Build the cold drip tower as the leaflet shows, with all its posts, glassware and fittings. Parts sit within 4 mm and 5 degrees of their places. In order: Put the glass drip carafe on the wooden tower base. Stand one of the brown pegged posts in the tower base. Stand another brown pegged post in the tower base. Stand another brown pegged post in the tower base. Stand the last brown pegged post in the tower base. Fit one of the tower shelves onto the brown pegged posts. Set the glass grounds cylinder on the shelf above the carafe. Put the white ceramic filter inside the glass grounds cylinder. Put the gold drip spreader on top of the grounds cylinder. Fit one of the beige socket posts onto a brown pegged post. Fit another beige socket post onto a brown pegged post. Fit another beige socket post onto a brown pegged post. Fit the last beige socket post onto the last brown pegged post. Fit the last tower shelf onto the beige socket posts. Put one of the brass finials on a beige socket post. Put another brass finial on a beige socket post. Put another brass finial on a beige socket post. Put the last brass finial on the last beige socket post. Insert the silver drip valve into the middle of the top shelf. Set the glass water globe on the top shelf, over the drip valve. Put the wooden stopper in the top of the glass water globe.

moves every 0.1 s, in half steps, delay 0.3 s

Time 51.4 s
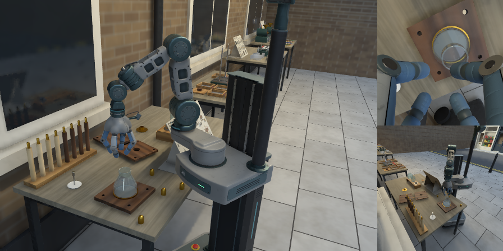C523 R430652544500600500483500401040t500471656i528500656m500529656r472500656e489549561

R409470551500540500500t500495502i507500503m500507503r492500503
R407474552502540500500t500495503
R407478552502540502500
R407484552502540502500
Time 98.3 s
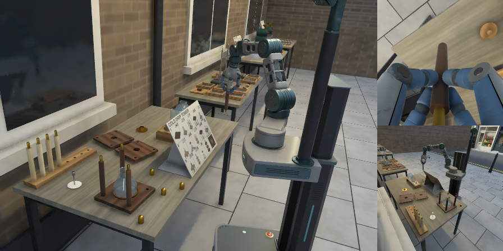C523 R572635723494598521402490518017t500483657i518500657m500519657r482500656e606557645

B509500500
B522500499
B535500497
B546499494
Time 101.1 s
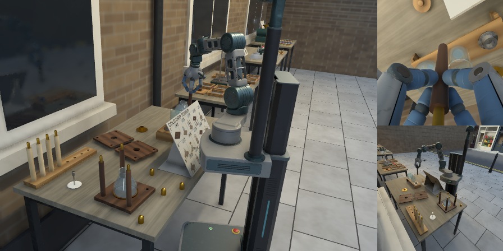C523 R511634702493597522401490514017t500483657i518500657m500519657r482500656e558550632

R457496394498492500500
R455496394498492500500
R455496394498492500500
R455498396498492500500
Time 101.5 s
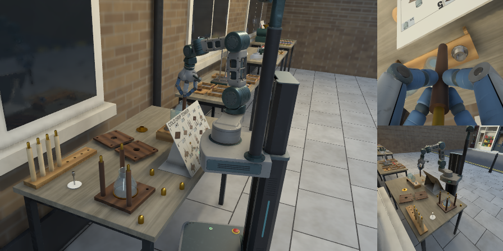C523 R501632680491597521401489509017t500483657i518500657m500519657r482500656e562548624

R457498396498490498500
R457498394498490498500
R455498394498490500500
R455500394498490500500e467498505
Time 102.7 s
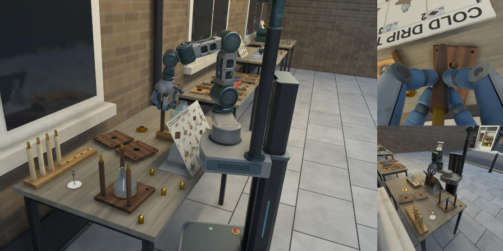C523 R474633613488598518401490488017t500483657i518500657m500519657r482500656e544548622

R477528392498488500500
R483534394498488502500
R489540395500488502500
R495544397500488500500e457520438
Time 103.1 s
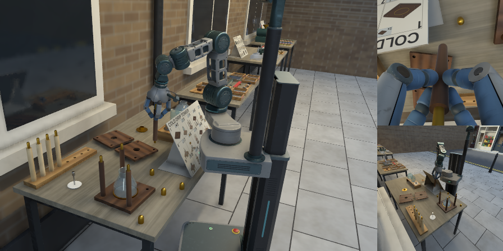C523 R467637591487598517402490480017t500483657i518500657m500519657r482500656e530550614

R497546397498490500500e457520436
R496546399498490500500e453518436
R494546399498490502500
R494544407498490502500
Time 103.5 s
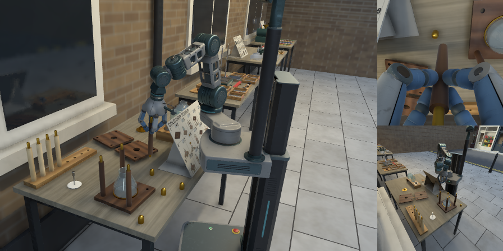C523 R465645569486598517404491473017t500483657i518500657m500519657r482500656e520553601

R498532428
R498522452498496500500
R498510476
hold
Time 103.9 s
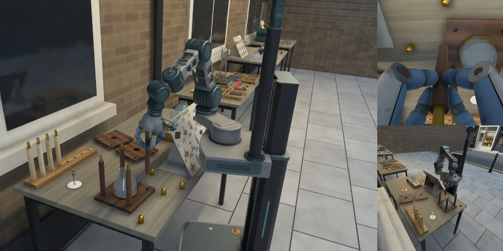C523 R464655548484598515406490466017t500483657i518500657m500519657r482500656e511558587

hold
hold
hold
R502508502
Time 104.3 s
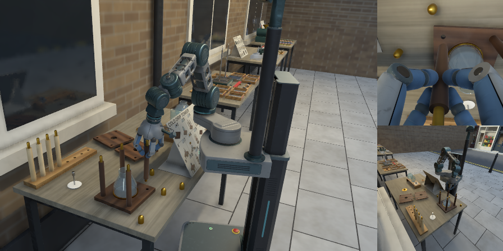C523 R464657544484598515407490465017t500483657i518500657m500519657r482500656e510559585

R504518502498500498500
R504530502496500496500
R504536504496500496500
R502534504
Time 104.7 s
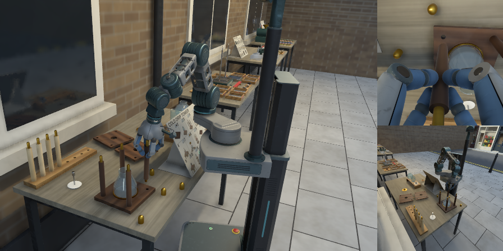C523 R464659544484598514407490465017t500483657i518500657m500519657r482500656e510559585

R500524504496500498500
R498512502
R498504502
hold
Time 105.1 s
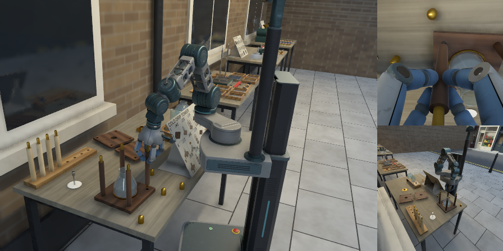C523 R465665544487598512407492466017t500483657i518500657m500519657r482500656e509561584

hold
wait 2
R500500500
R500504500
R500508500
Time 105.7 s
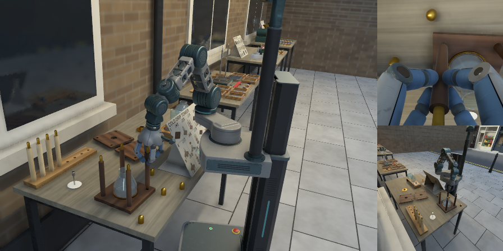C523 R465666545487599511406492466017t500483657i518500657m500519657r482500656e508561584

R500510500
R500510500
R500512500
R500512500
R500512500
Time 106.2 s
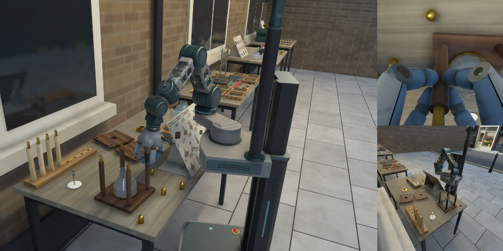C523 R465668545487599511406492466017t500483657i518500657m500519657r482500656e508562584

R500510500t500509496r512500494
R500508500
hold
hold
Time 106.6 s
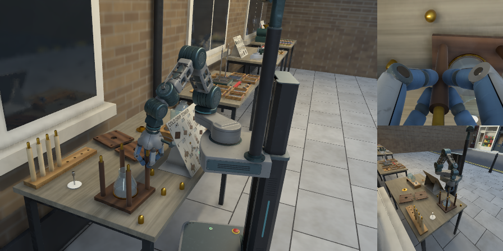C523 R464670545487599511406492466017t500483657i518500657m500519657r482500656e507563583

Rt500507497i490500495m501488494r509500496
Rt500502499i497500499m500496498r503500499
Rt500499500i501500500m500501500r499500500
Rt500497500i503500500m500503500r497500500
Rt500495500i505500500m500505500r495500500
Rt500492500i506500500m500506500r493500500
Rt500495500i504500500m500503500r496500500
hold
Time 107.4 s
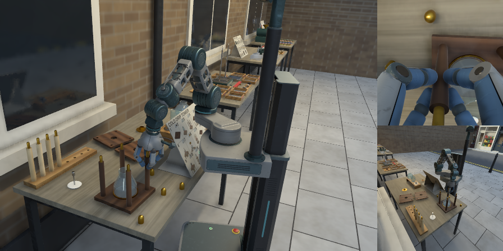C523 R464671545487599511406492466022t500481657i520500657m500521657r479500657e507563583

Rr500500501
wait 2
R500484500t500487500i513500500m500513500r488500500
R500462500t500475500i525500500m500525500r476500500
R500432500t500467500i534500500m500534500r466500500
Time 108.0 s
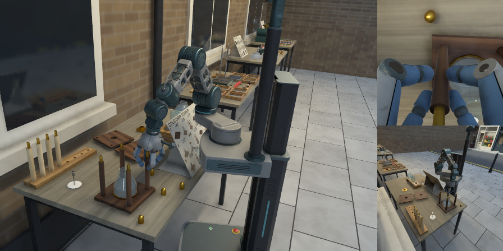C523 R464671545487599511406492466032t500475657i525500657m500525657r474500657e507563582

R500410500t500464500i538500500m500537500r462500500
R498400502500498498500t500464500i539500500m500538500r461500499
R495402510500494496500t500470500i533500500m500533500r467500499e519480534
R481418533497490492500i523500499m500523499r478500499
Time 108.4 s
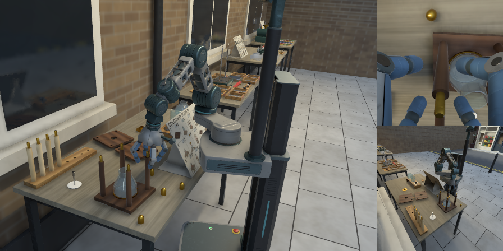C523 R464661545487599511407491466090t500445658i553500658m500553658r447500658e510558587

R467434559493488489500t500491499
R453456580489486485500
R448474592489484483500i501500500
R446494598491484487500
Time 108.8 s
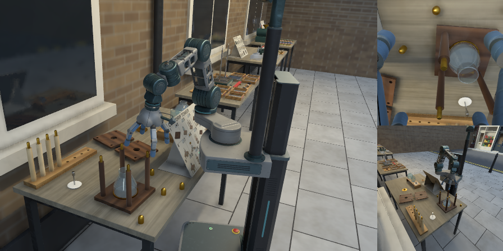C523 R462642549490599508408494461161t500409658i591500658m500591658r409500658e513554597

R444510598495484494500
R444522594498484498500
R444528592500486500500
R446534592500488500500
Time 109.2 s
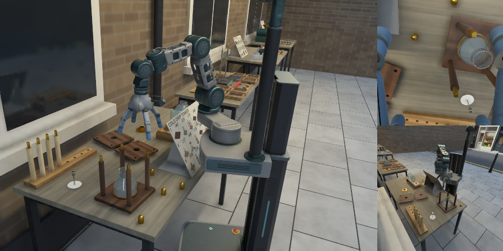C523 R452638568499600501413500450161t500407657i594500657m500594657r407500658e510554606

R446538592500488500500
R446542590500488500500e464526525
R448544588502490502500e464534525
R448546588502490502500e460530525
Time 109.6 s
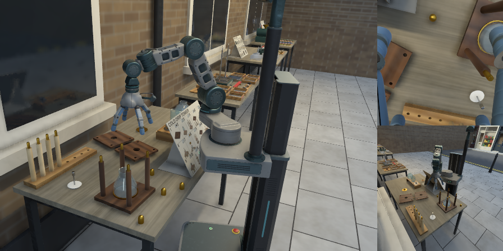C523 R440644587501600500419500441161t500407657i594500658m500594657r407500658e503557611

R448546588502490502500e454532526
R447548586500492502500e451534530
R450548588500494502500e453542534
R451548586502492502500
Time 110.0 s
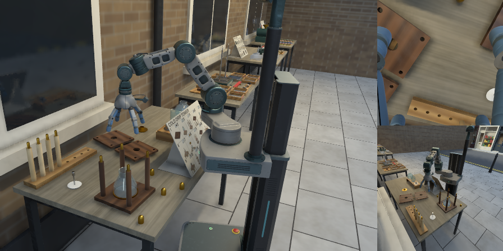C523 R429654606500600500424500435161t500407657i594500658m500594657r407500658e494564617

R450548588502492502500
R452548588502494502500
R454550589502496502500
R458550589502496502500
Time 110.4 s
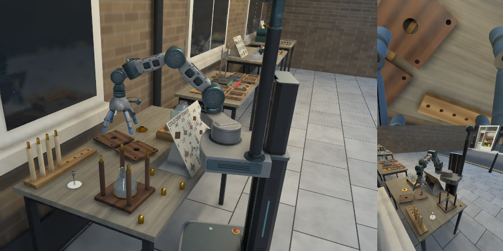C523 R419664625501600500429500430161t500407657i594500658m500594657r407500658e484573624

R460550591502496502500
R464550591504496504500
R468552592503496506500
R470550590503498508500
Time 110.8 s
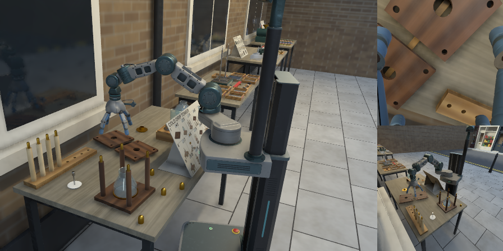C523 R410674644501600500431500427161t500407657i594500658m500594657r407500658e474585632

R473546584505498508500e483568535
R479536564e486556523
R484524543
R488510519502500502500
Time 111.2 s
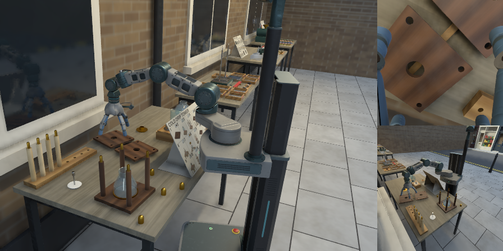C523 R403685663497600501433499425161t500407657i594500658m500594657r407500658e469598640

R496504506
hold
hold
hold
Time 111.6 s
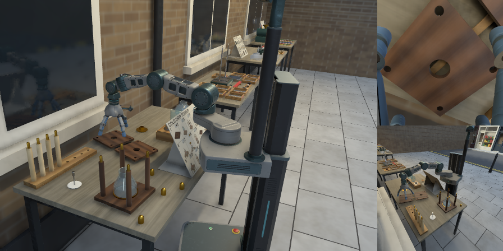C523 R401689671495600502434499425161t500407657i594500658m500594657r407500658e467604642

hold
Rr499500500
Rt500495498i504500498m500504498r495500498
Rt500486492i514500492m500514492r486500492
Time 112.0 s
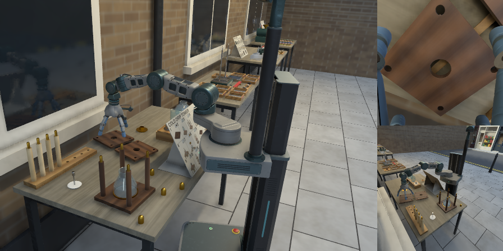C523 R401689671495600503434499425161t500407657i594500658m500594657r407500658e467603642

Rt500478486i522500486m500523486r478500486
Rt500478485i523500484m500523485r477500484
hold
Rm500508494
Rt500498498m500503497
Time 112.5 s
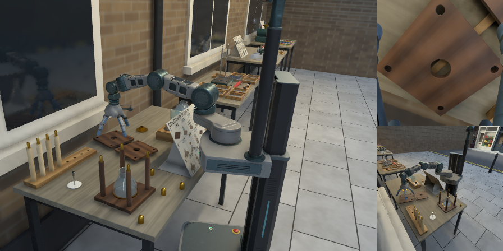C523 R401689671495600503434499425161t500389647i610500648m500610648r390500648e467603642

hold
Rt500507504i493500504m500494503r507500504
R498504500t500513509i487500509m500487509r513500509
R498512500t500513509i487500509m500487509r513500509
